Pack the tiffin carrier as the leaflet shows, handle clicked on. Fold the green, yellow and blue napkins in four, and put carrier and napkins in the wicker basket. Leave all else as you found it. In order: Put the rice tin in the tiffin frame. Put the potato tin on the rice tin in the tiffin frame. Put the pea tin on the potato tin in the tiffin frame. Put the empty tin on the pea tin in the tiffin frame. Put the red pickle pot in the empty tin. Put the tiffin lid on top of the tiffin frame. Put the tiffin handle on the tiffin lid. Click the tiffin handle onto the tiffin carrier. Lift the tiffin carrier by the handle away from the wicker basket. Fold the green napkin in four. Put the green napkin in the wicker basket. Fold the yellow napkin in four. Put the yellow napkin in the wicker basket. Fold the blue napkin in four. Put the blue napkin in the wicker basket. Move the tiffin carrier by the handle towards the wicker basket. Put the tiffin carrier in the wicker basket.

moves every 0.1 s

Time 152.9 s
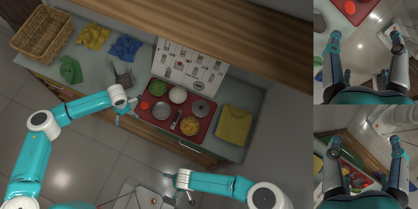C570 R523770262500600499409500541126t500427623i572500623m500572623r428500623e572666244 L459769344500600501591500459126t500573623i573500623m500427623r427500623e395707311

R500499499 L500498499
L497498496
L494497492
L489497487
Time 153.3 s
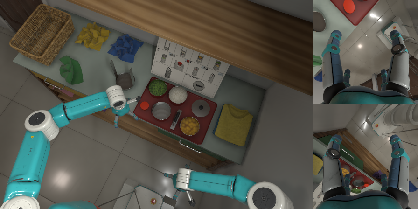C570 R523770262499600499409500541126t500427623i572500623m500572623r428500623e572666244 L458768342500600501591500459126t500573623i573500623m500427623r427500623e393707310

R499498499 L485496482
L480495477
L476494472
L474494470
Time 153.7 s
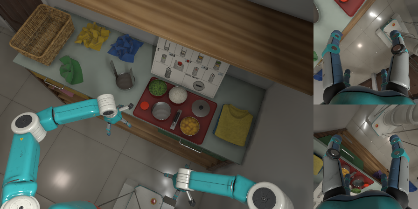C570 R523770262499600499409500541126t500427623i572500623m500572623r428500623e572666244 L449767332500600501591500459126t500573623i573500623m500427623r427500623e382707308

L474494469
L474494468
L474493469
L476494471
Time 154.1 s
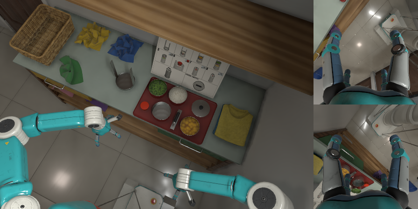C570 R523770262499600499409500541126t500427623i572500623m500572623r428500623e572666244 L437764319500600501591500459126t500573623i573500623m500427623r427500623e368705304

L478495474
L481495478
L485496482
L489497486
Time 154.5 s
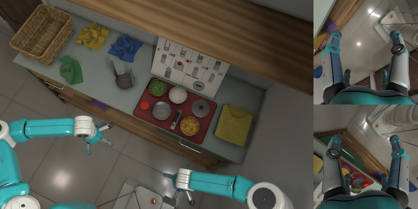C570 R523770262500600499409500541126t500427623i572500623m500572623r428500623e572666244 L430763311500600501591500459126t500573623i573500623m500427623r427500623e359702300

L492497490499500500500
L494497494
hold
L499499499
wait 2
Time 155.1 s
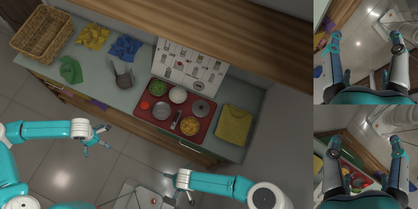C570 R523770262500600499409500541126t500427623i572500623m500572623r428500623e572666244 L428763309500600500591500459126t500573623i573500623m500427623r427500623e356701298

hold
hold
L500498499
hold
L500498499
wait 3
L499498499
hold
Re501501499 Le500505500
Re501502498 Le500507501
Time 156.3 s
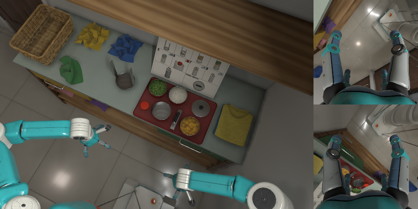C570 R523770262500600499409500541126t500427623i572500623m500572623r428500623e572666244 L428762309500600500591500459126t500573623i573500623m500427623r427500623e356701298

L500498499
Re502502497 Le500505502
R500497500e502503496 Le500507502
Re502504496 Le500508502
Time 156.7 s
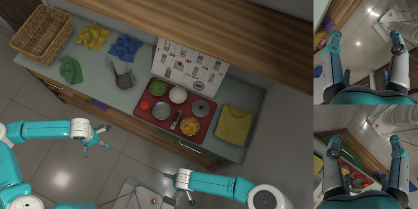C570 R523770262500600499409500541126t500427623i572500623m500572623r428500623e573667242 L428762308500600500591500459126t500573623i573500623m500427623r427500623e356704299

Re502503496 Le500507502
Re502504495 Le500508502
Re502505495 Le500509502
R499498499e502505494 Le500509502
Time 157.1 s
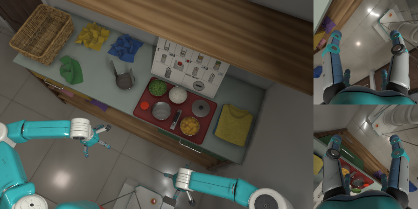C570 R523770262500600499409500541126t500427623i572500623m500572623r428500623e574669240 L428762308500600500591500459126t500573623i573500623m500427623r427500623e356707300

Re502506493 Le500510502
Re502507493 Le500511503
Re502507492 Le501510502
Re502508492 L500498500e501510502
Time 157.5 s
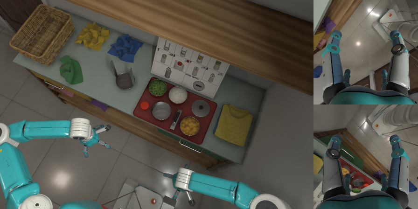C570 R523770262500600499409500541126t500427623i572500623m500572623r428500623e575671237 L428762309500600500591500459126t500573623i573500623m500427623r427500623e356712301

Re503509492 Le501511502
Re503508492 Le501510502
Re503508492 Le501510502
Re503509491 Le501510502
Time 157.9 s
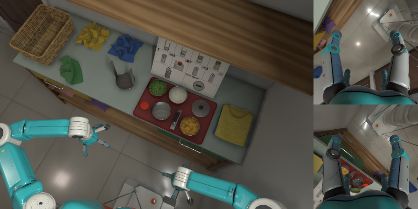C570 R522770263500600499409501540126t500427623i572500623m500572623r428500623e575674234 L426763309501600500591499459126t500573623i573500623m500427623r427500623e356716302

Re504510490 Le501511502
Re504511490 Le502511502
R507499494501500501500
R508499496
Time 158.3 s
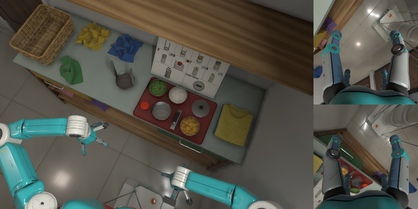C570 R521770262500600498408501540126t500427623i572500623m500572623r428500623e575676233 L426761310501600500591499459126t500573623i573500623m500427623r427500623e356717302

hold
R508499497
hold
R506499495500500501500
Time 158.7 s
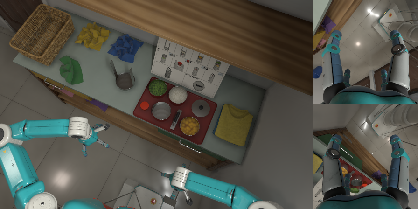C570 R521770263500600499408501539126t500427623i572500623m500572623r428500623e575676233 L426762309501600500591499459126t500573623i573500623m500427623r427500623e356718302

hold
hold
R505500497500500501500e498497500
Re493492501
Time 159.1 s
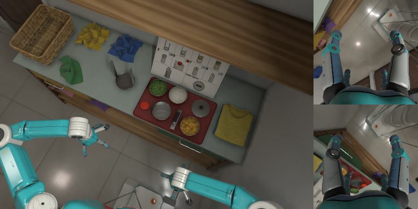C570 R520770262500600498408501539126t500427623i572500623m500572623r428500623e574676233 L427762309501600500591499459126t500573623i573500623m500427623r427500623e356718302

R505498498e491487500
Re490488500
hold
hold
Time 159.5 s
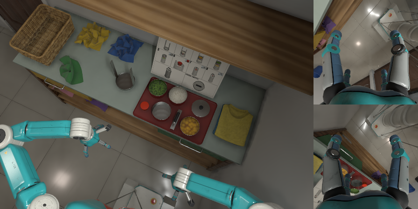C570 R522770261499600498408500539126t500427623i572500623m500572623r428500623e571671233 L428762308500600500591500459126t500573623i573500623m500427623r427500623e356718302

hold
hold
hold
B501500504
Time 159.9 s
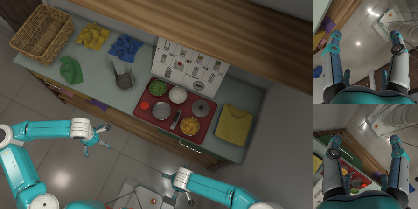C570 R522770261499600498408500539126t500427623i572500623m500572623r428500623e571671233 L428762308500600500591500459126t500573623i573500623m500427623r427500623e356718302

B502500511
B503500520
L499499498 B504501528
B505502535
